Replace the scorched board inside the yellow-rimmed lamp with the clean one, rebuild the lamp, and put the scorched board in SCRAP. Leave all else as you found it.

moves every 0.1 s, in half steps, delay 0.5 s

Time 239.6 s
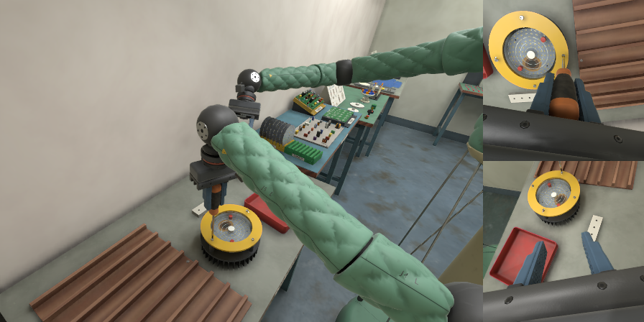C532 R506601451490571430401500514050e624556549 L491611375500600499409499458027e584578290

L503496497500610500500
L503496497502610499500e483466501
L502496499502608499500
L500496497500610500500
L503496497500608500500
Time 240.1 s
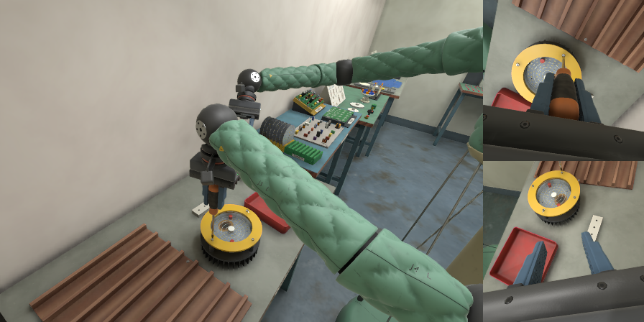C532 R506601451490571430401500514050e625556549 L491611375500600499415500552027e580569284

L503496497500610500500e484470505
L503496497502608499500
L502496499500608500500
L502496499500608500500e484474513
L502496499500608500500
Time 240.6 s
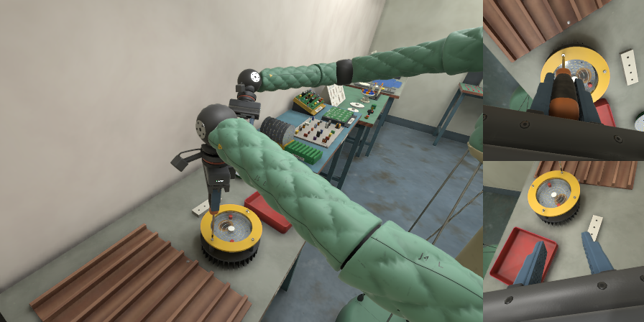C532 R506601451490571430401500514050e625556549 L491611375500600500498500600027e577561281

L502496496500608500500
L503496497500610500500
L503496497500610500500e486478514
L502496499500608500500
L500494497502610499500
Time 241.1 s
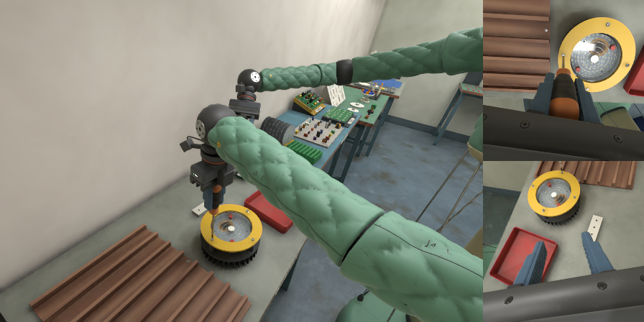C532 R506601451490571430401500514050e625556549 L491611375500600500582500557027e575553279

L503496497502610499500e489482514
L503496497500602500500
L503496497501564502500
hold
L502496499500504500500
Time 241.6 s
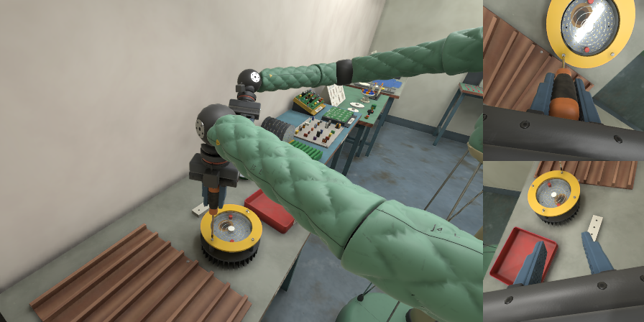C532 R506601451490571430401500514050e625556549 L491611375500600500593500463027e573548278

hold
L502498499
L503506497500496500500
L503514497500490500500
L503510497500480500500
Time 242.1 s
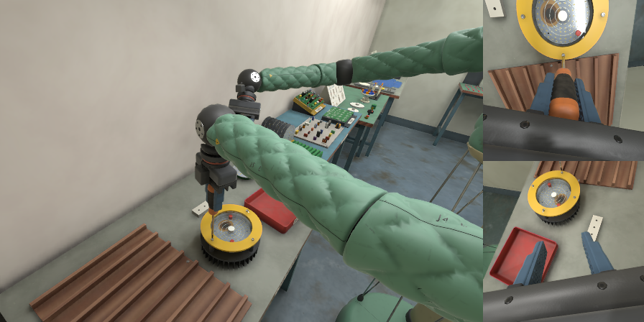C532 R506601451490571430401500514050e625556549 L491611375500600500557500418027e573545277

L502502499501464502500
L503502497501434502500e498518520
L503502497501408502500
L503502497501396502500
L503502497500390500500e502526522
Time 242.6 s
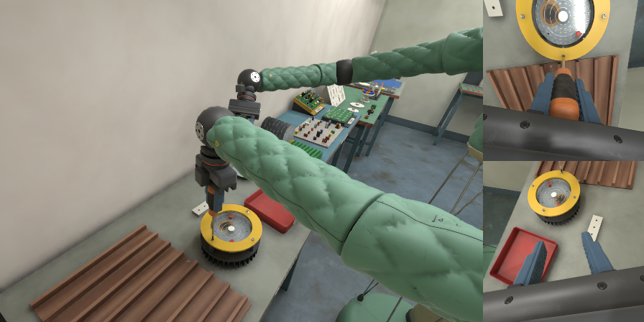C532 R506601451490571430401500514050e625556549 L491612375500600499560499420027e573546277

L502502496502392499500
L503502497503392500500
L505502496501390502500
L503502497500392500500e500524523
L503502497502390499500
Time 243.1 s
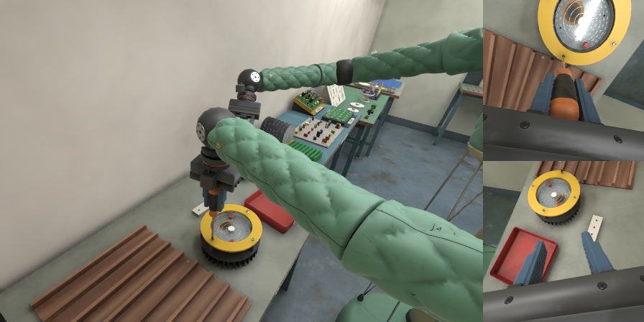C532 R506601451490571430401500514050e625556549 L491612375500600499598500479027e574550278

L503502497500392500500
L503502497500390500500
L503502497500390500500
L503502497500392500500e504530527
L503502497500392500500
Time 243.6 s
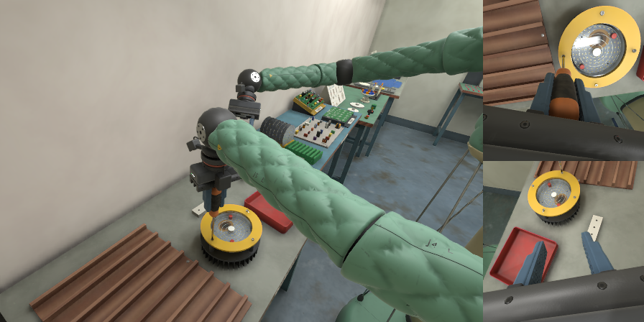C532 R507601451490571430401500514050e625557549 L491612375500600500573500569027e576556279

L503502497503390500500
L505502496501390502500e507532528
L503502497500390500500
L503502497500392500500
L503502497500392500500e508534535
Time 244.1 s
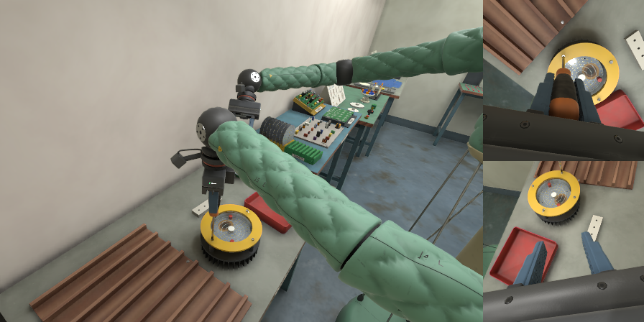C532 R506601451490571430401500514050e625557549 L491612375500600500484500599027e578564282

L503502497502400499500
L503502497502434499500
hold
hold
hold
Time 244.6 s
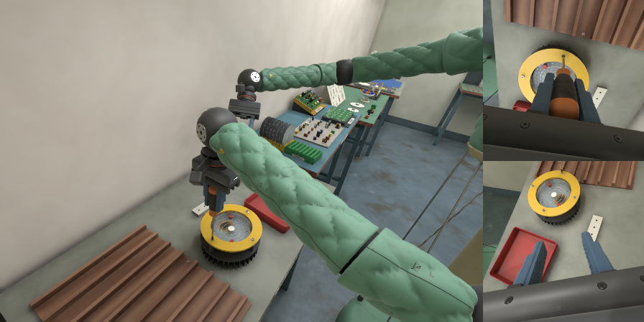C532 R506601451490571430401500514050e625556549 L491612375499600499409500541027e582572286

L503498497
L503496497
L503490497
L503484497
L503476497
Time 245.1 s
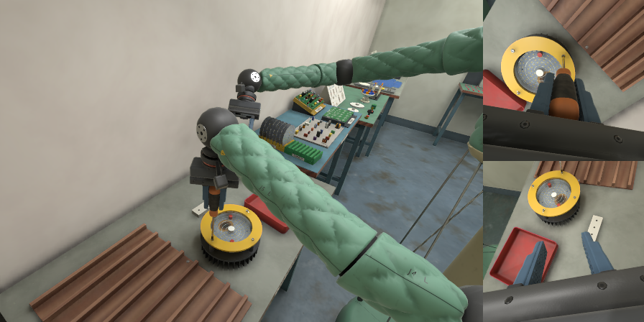C532 R506601451490571430401500514050e624556549 L491612375500600500400500504027e583575288

L504474505500502500500
L501482536500516500500
L498494571500530500500e468478565
L495500592500540500500
L493500590501540502500
L496500591501540502500
